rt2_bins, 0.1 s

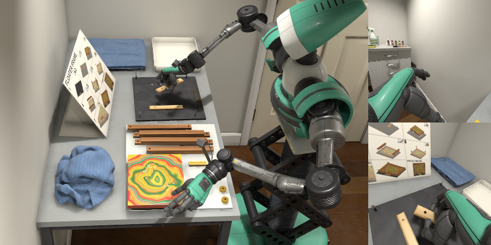R 503 -356 77, 28 20 -94, 59 -81 0, 10, tips 17 29 107, 18 64 108, 6 44 65, -10 43 58, -21 41 53. L 554 363 153, 75 -1 -66, -28 -91 -31, 96, tips 15 12 123, 24 -106 124, 6 -106 125, -10 -40 67, -21 -39 59. Base. Camera 728 1358 1300, -15 -76 -63, -99 13 7

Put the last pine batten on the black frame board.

0 131 117 128 128 128 114 255 128 128 128 128 128 128 128 128 128 128 128 128 128 128 128 128 128 128 128 128 128 0 128 128 128 128 128 128 128 128 128 128 128 128 128 128 128 128 128 128
